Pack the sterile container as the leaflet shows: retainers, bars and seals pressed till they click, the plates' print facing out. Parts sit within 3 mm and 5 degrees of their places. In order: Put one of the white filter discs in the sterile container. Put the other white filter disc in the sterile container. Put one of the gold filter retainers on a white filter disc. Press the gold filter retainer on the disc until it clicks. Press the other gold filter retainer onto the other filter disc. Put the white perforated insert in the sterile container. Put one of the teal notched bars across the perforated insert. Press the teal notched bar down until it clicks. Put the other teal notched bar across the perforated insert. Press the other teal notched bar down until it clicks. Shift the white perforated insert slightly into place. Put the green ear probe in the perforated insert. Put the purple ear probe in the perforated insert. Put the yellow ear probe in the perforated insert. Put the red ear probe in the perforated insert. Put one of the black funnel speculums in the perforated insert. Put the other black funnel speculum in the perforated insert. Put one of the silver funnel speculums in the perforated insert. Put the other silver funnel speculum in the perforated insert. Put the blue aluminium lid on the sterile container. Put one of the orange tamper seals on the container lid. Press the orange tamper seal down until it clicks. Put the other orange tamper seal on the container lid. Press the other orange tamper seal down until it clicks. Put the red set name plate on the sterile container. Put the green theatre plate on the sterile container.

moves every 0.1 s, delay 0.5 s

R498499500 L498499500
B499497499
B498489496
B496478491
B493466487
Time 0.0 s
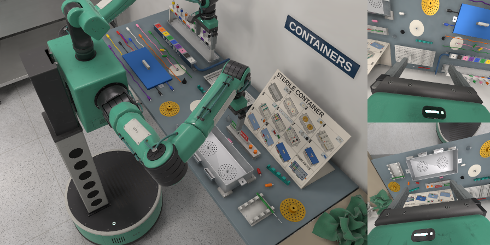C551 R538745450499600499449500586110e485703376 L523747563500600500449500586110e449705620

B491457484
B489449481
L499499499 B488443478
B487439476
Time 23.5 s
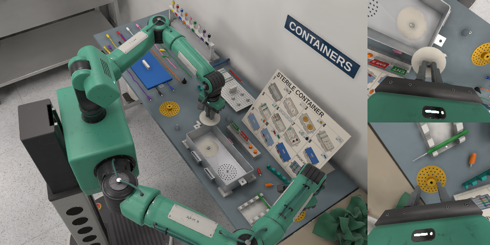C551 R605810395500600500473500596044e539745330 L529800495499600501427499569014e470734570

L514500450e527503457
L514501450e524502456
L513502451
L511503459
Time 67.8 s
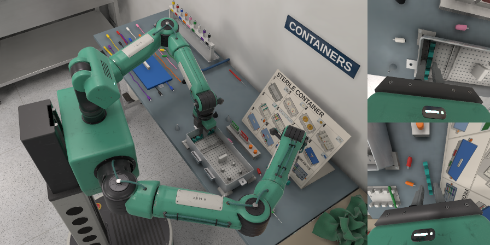C551 R598809435500600500575500566026e548745357 L520810481500600501552500415018e479731561

hold
hold
L499503500
L499507500
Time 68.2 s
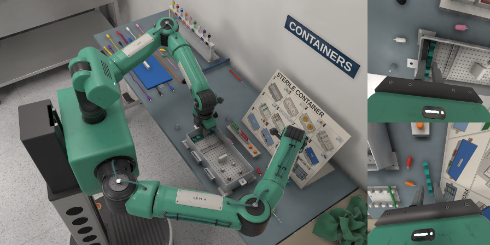C551 R598809435500600500575500566026e548745357 L520809481500600501552501415008e479731561

L499510501
L499511501
L499515501
L499517501
L499518501
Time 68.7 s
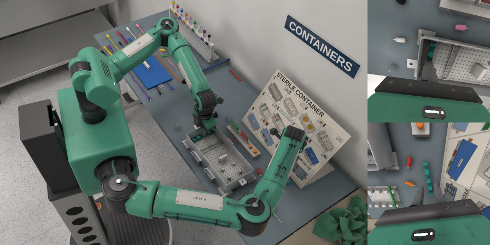C551 R598809435500600500575500566026e548745357 L520810481500600501552501415000e479731561

hold
hold
hold
L498513501
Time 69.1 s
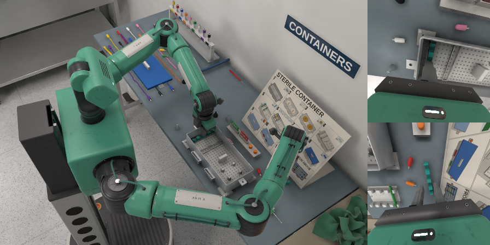C551 R597808435500600500575500566026e548745357 L520810481501600500552500415000e479732561

R500500501 L498508501
R501506501 L498501501
R500511500 L498491501
R499515500 L497473502
R499516500 L494457506500498499522e489477506
R498515499 L486464520500495500500e477480517
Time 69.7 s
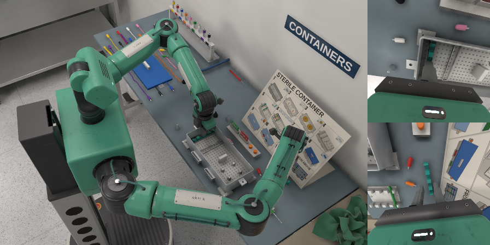C551 R597809435500600500575500566026e548745358 L520810481500600500552500415000e479732561

R499513500 L478479535500491500500e465490528
R499509501 L472493545500489500500e456499534
R499505501 L470498548500489500500e451503534
L470500548500490501500e449505531
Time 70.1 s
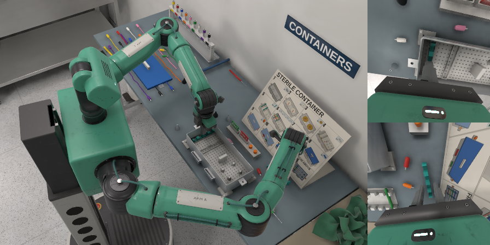C551 R598813436500600500575500566026e548748358 L520806481500600500552500415000e478730562

R499500499500500500474 L470499547500490501500
L470499547500489500500
L471500547500489500500
R499499500 L471500547501489500500
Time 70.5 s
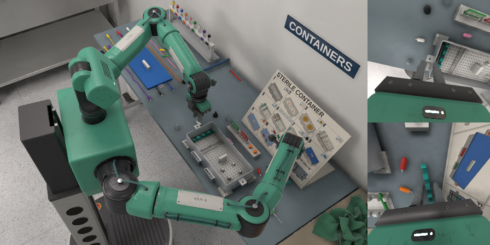C551 R598819436500600500575500566026e548750358 L513795494500600500562500421022e464724572

L471500547501490500500e442510512
L470499547500490500500e440512508
R499498499 L470499547500489501500e443514504
R499495499 L470499547501489501500e444515501
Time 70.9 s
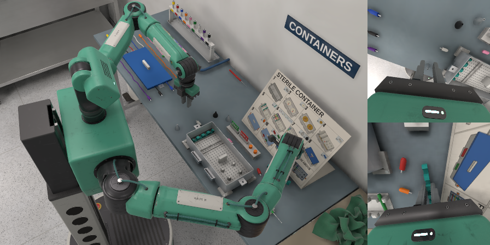C551 R598820436500600500575500566011e548751358 L500795515500600500573500432022e440727585

R499489499 L471499547501489500500
R495475501 L471499547500489500500
R490462503 L471500547500490500500
R483461506500495500500 L471500546501490500500
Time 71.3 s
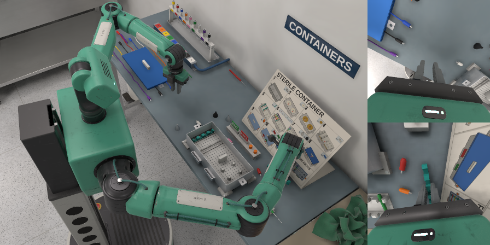C551 R598820436500600500575500566011e548751359 L490795533501600500582499443022e413732592

R475468509500490500500e500484499 L471499546501489500500e480508494
R471477512500485500500e500487501 L471498546501489501500e468513487
R470484512500481501500e500491502 L471499547500490500500e471514488
R468490512500479501500 L471499547500490500500e474515488
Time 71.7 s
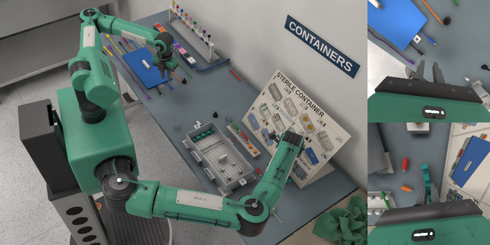C551 R597815436500600500575500566011e548749358 L476795557500600499591499459022e388740591

R467491513500479500500 L471499546501489500500
R466495513500480500500 L471499545501489500500
R466496513500480500500 L471499546501489500500
R467498514500480501500 L472498547501489500500
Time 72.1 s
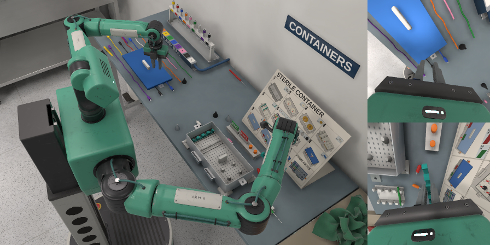C551 R588801440501600500565499576011e548742356 L464795577500600500596500474022e371746586

R467499514500479501500 L472498547501489500500e494505496
R466499513500479500500 L471499546500490500500e497504498
R466499513500480500500 L471499546500490500500e499503499
R466499513500480500500 L471498546501489500500
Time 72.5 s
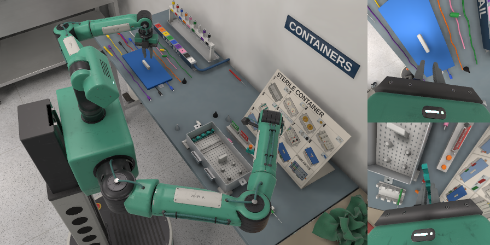C551 R574797446501600500539500592011e548740357 L452795598500600500599500489022e360751580

R466500513500479500500 L472498546501489500500
R466501513500479500500 L472499546501489501500
R466500514500480501500 L473498547501490500500e511495507
R467500513500480501500e501499519 L473498547501490500500e515496509
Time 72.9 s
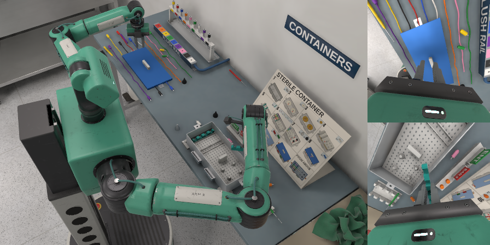C551 R560797453500600500509500600011e549740361 L440795619500600499600500505022e356753578

R467501513500480500500e501499519 L472499547501489500500
R469503512500484500500e500500519 L472498547501489500500e522488512
R474506510500489500500 L473501545501489500500e527491513
R485504505500494500500 L479515537501489501500
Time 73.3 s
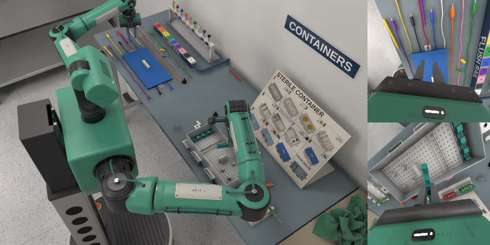C551 R546797459501600500478500598011e549740366 L427795639500600499598500522022e357752579

R495499501 L487526527502490501500
L493533513502492501500
L498531504501495500500
L500519500
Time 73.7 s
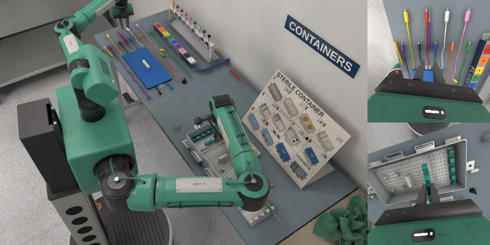C551 R533797464500600500454500589011e550740374 L417795658500600499594500535022e364748582

L500505499501499500500
hold
hold
hold
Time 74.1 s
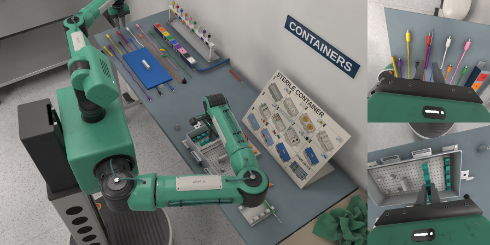C551 R528799467500600500448500585011e550740377 L408806672500600500587501550022e372746586

hold
L500498498
L500498497
hold
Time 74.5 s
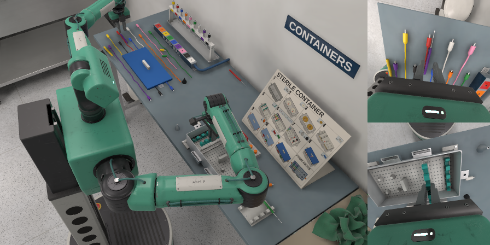C551 R528799467500600500448500585011e550740377 L408811673500600500586500552022e373746586

L500498498
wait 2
R500502499501499500500
R501506498
R500511498500499500500
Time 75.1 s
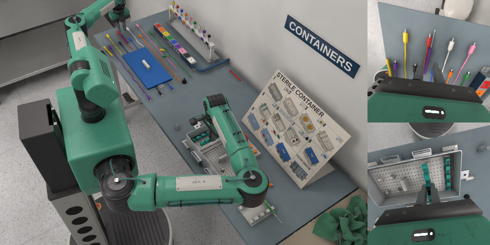C551 R528799467500600500448500585011e550740377 L408811672500600500586500552022e372746586

R500514499
R500516499
R499517499
R499516499
R500513499
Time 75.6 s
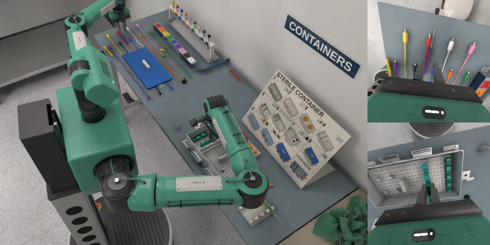C551 R529801466500600500447500585011e550741376 L408811672500600500586500552022e372746586

R499509499
R499505499
hold
R500500499
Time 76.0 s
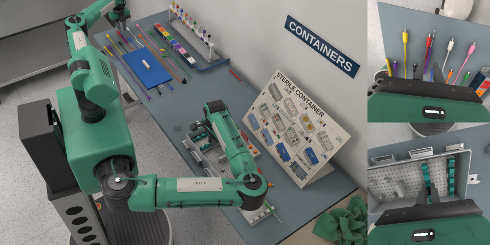C551 R529807466500600500447500585011e550745376 L408811672500600500586500552022e372746586

hold
hold
hold
hold
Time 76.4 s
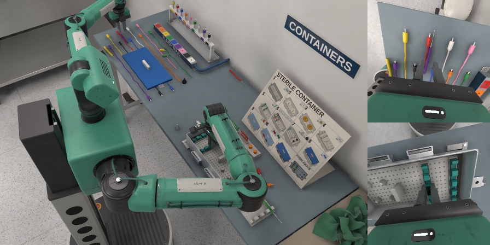C551 R529812467500600500447500585011e550748377 L408811672500600500586500552022e372746586

R499499498
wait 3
R500499498500500500510
R500499498500500500507
hold
hold
R499496499
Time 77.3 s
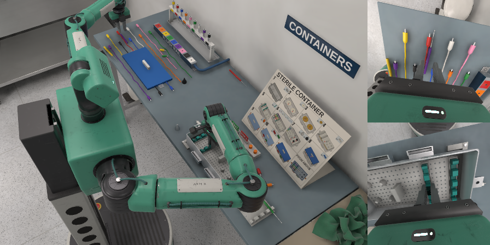C551 R529812466500600500447500585011e550748376 L408811672500600500586500552022e372746586

R499490499
R499488499
R499492499
R499496499
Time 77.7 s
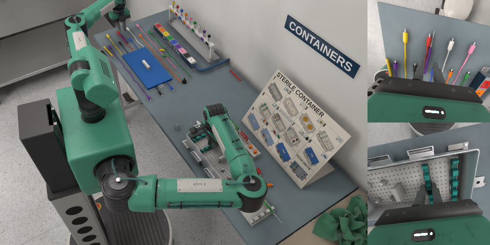C551 R529812466500600500447500585018e550748376 L408811672500600500586500552022e372746586

hold
hold
R500500498500500500482
hold
